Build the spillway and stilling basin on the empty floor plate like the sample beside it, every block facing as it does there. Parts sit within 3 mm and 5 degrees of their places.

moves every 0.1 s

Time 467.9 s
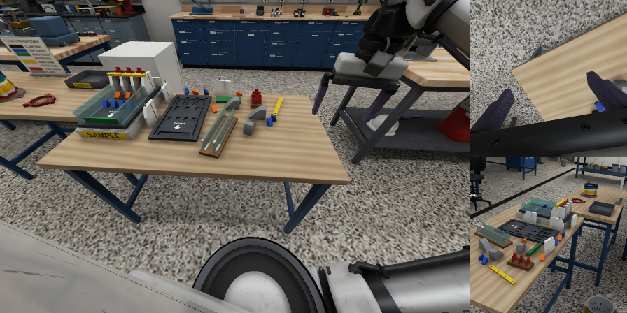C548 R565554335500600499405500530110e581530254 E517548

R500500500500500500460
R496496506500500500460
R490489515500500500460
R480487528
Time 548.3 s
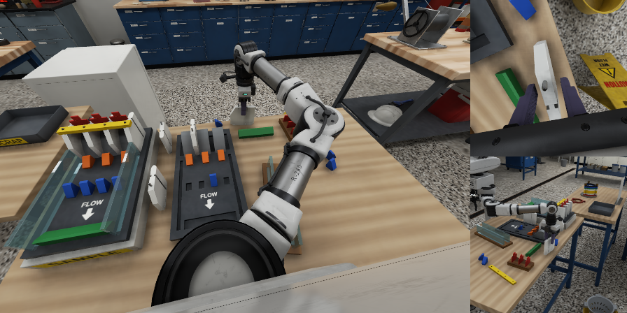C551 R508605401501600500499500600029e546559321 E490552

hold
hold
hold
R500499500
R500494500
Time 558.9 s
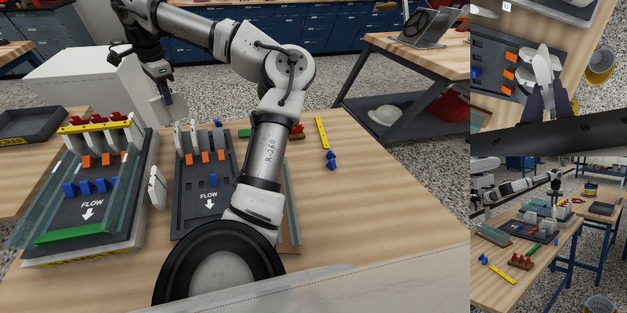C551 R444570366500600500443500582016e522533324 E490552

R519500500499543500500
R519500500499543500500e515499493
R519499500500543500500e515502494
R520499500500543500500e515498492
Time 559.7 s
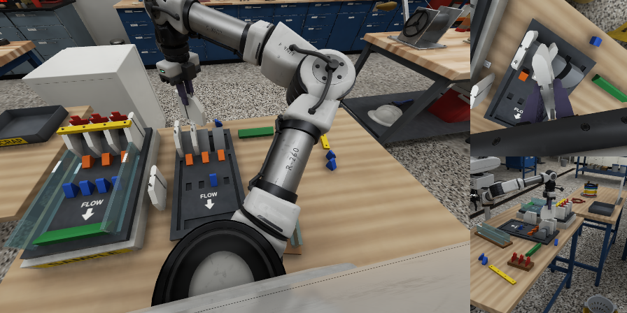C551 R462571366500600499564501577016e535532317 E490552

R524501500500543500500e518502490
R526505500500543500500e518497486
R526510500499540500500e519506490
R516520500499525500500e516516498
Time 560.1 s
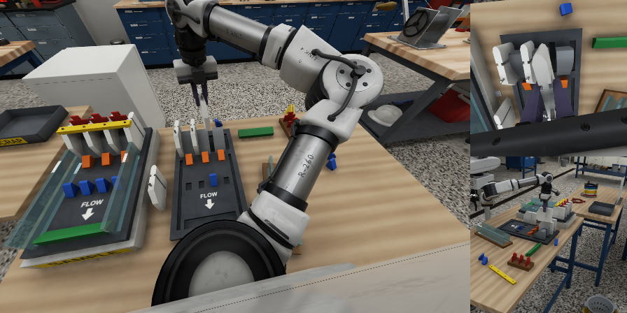C551 R473573366499600500597501525016e543533313 E490552

R505528500500509500500e510517502
R500523500
R500514500
R500507500500500500500
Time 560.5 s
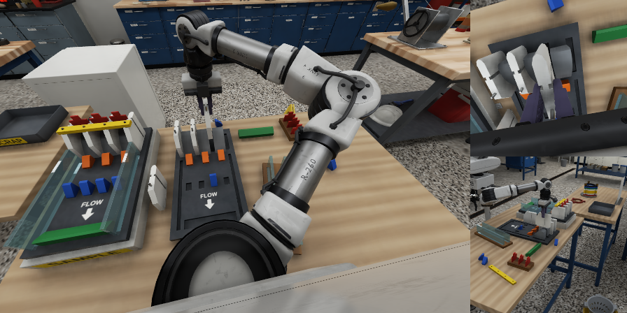C551 R474582366499600500599501517016e546539314 E490552

R500503500
hold
hold
R500501500
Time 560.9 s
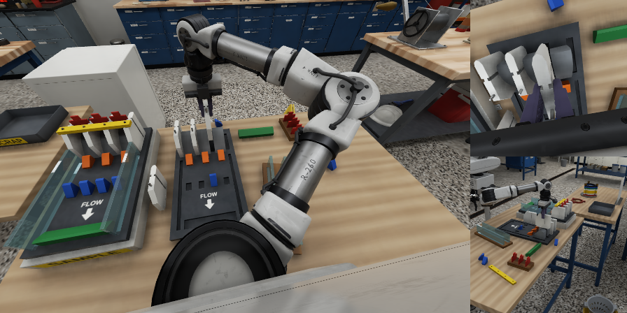C551 R474583366499600500599501517016e546539314 E490552

R500504500499501499500
R500506500
R499507500500500500500
R500507500
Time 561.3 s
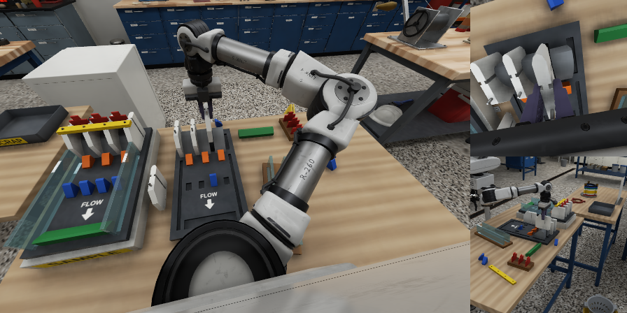C551 R474586366500600499599500516016e546540314 E490552

R500507500
R500504500
hold
hold
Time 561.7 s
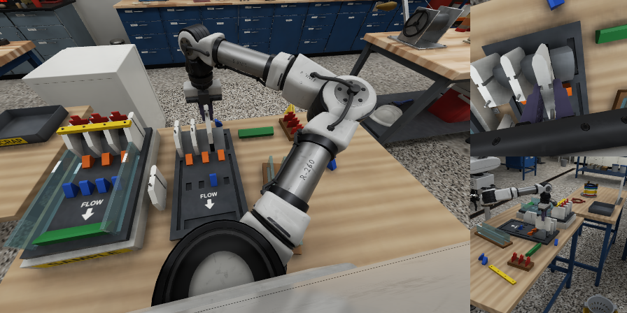C551 R474588366500600499599500516016e547541314 E490552

R500507500
R500514500
R500518500
R500518500
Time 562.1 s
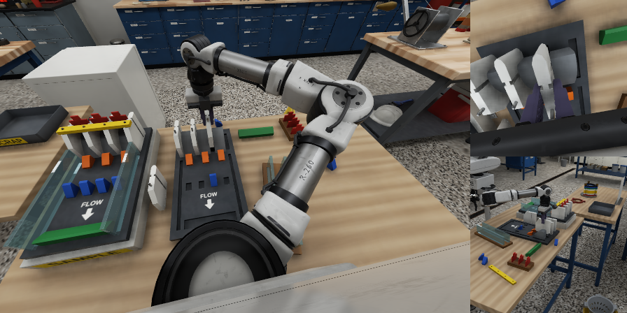C551 R474594366500600499599500516016e547543315 E490552

R500518499
R500517499
R500513500
R500509500
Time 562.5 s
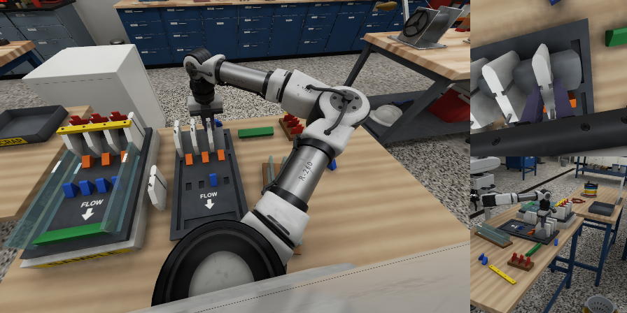C551 R474601366500600499599500516016e548546315 E490552

R500505500
hold
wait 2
R500500499500500500510
hold
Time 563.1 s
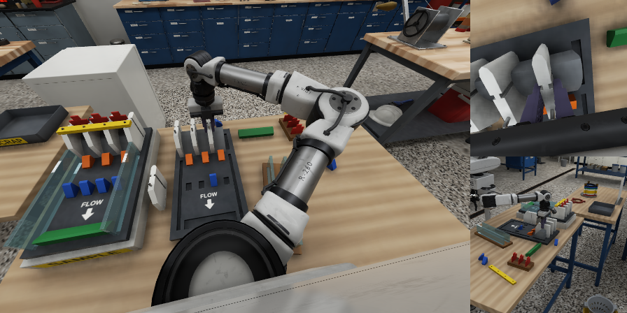C551 R474602366500600499599500516016e548547315 E490552

hold
hold
hold
hold
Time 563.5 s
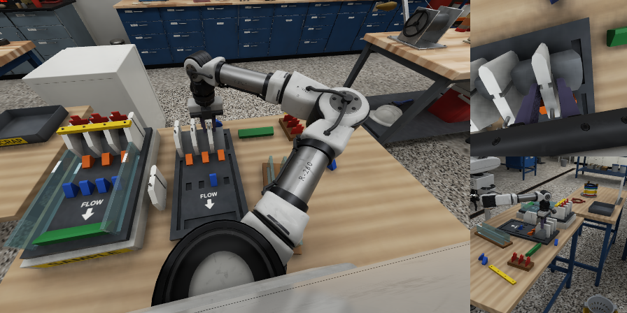C551 R474602366500600499599500516026e549547315 E490552

R500493500
R500479500
R507468499500498500500
R519464497500495500500
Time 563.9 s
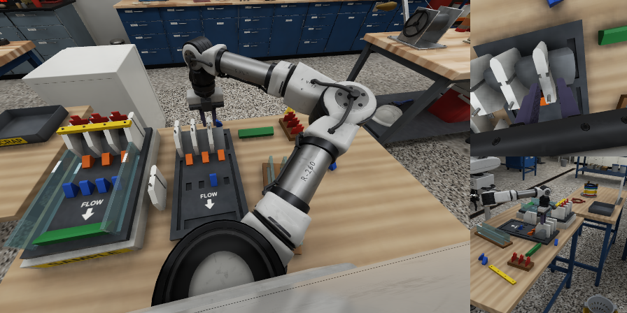C551 R476592365500600499598500518026e549543314 E490552

R535471495500491500516
R552485493500485500500
R562497492500480500500
R565501491500477499500
